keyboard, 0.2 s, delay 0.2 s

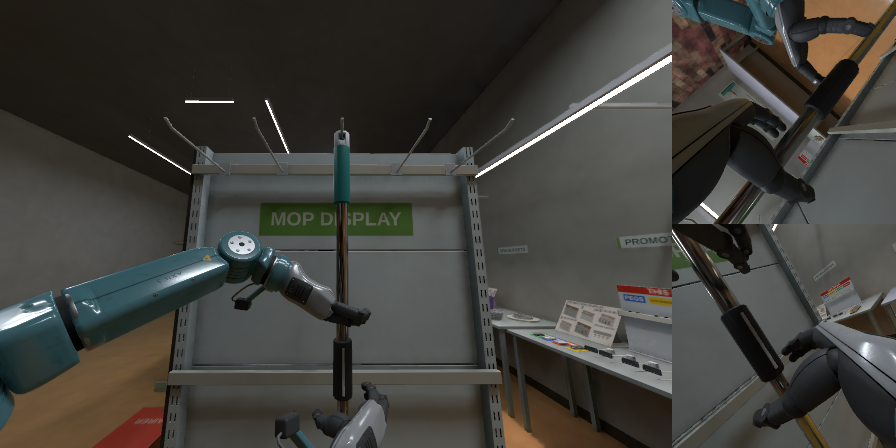R 15 252 458, -30 17 94, 92 -22 33, 85, tips 15 -3 124, 21 96 125, 4 97 126. L 15 81 473, 59 18 78, -69 -39 61, 85, tips 15 3 124, 21 -97 125, 5 -97 125. Base. Head 0 -10. Camera 610, 0 -17 99, 100 0 0

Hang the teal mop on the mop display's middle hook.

R> d7 r3 s20 L> a19 r6 s26
